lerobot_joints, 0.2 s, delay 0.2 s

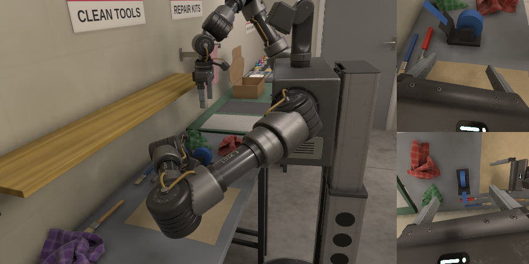R joints 153 6 -123 119 -37 44 -154, 382 -58 313, 0 0 -100, 0 100 0, 110. L joints 64 47 -72 124 -48 -2 -127, 434 78 93, 6 -78 -62, -96 13 -26, 110. Torso joints 734. Base. Camera 116 1007 637, 26 -89 -38, -97 -25 -8
{"right_j1.pos": 152.9, "right_j2.pos": 5.8, "right_j3.pos": -122.9, "right_j4.pos": 118.7, "right_j5.pos": -36.8, "right_j6.pos": 44.0, "right_j7.pos": -154.3, "right_grip.pos": 100, "left_j1.pos": 63.8, "left_j2.pos": 46.6, "left_j3.pos": -71.9, "left_j4.pos": 124.4, "left_j5.pos": -48.3, "left_j6.pos": -2.5, "left_j7.pos": -126.8, "left_grip.pos": 100, "t1.pos": 733.7, "forward.pos": 0.0, "left.pos": 0.0, "turn_left.pos": 0.0}

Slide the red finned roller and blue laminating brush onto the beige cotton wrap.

{"right_j1.pos": 152.9, "right_j2.pos": 5.8, "right_j3.pos": -122.8, "right_j4.pos": 118.7, "right_j5.pos": -36.8, "right_j6.pos": 44.0, "right_j7.pos": -154.3, "right_grip.pos": 100, "left_j1.pos": 63.4, "left_j2.pos": 40.9, "left_j3.pos": -72.9, "left_j4.pos": 116.6, "left_j5.pos": -48.0, "left_j6.pos": -2.6, "left_j7.pos": -130.2, "left_grip.pos": 100, "t1.pos": 733.7, "forward.pos": 0.0, "left.pos": 0.0, "turn_left.pos": 0.0}
